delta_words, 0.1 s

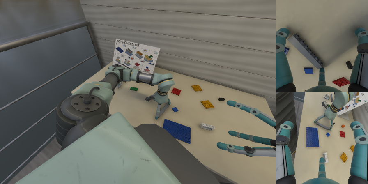R 311 315 116, -58 56 59, 73 2 69, 142, tips 0 -82 147, 71 41 147, -71 41 147. L 140 558 353, 0 100 0, -72 0 69, 142, tips 0 89 143, 77 -44 143, -76 -44 143. Base. Camera 574, 0 75 66, 100 0 0

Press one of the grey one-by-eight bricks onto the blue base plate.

R right 0 L down 2 tipaway 0t500499501i499500501m500500500 B500500500
